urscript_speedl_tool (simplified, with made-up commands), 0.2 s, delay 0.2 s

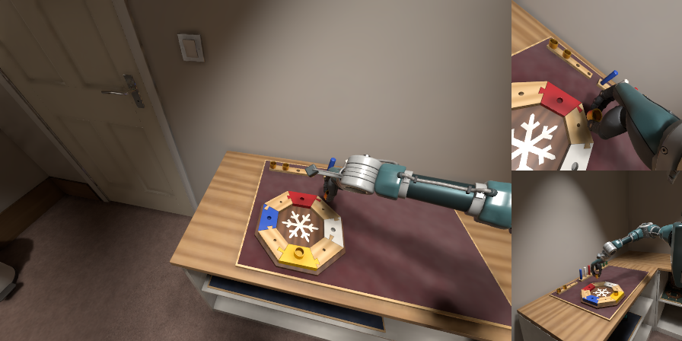R 236 507 412, 0 100 0, 22 0 98, 19, tips 16 29 124, 24 63 125, 6 64 126, -10 43 56, -22 42 51. Base. Camera 613, 0 70 72, 100 0 0

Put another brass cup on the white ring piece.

speedl(in_tool([-0.036, -0.130, 0.055, 0.00, 0.00, 0.00]), a=5)
rq_move(243)
set_thumb([0.000, 0.000, 0.000])
set_index([0.000, 0.000, 0.000])
set_middle([0.000, 0.000, 0.000])
set_ring([0.000, 0.000, 0.000])
set_little([0.000, 0.000, 0.000])
set_base([0.000, 0.000, 0.00])
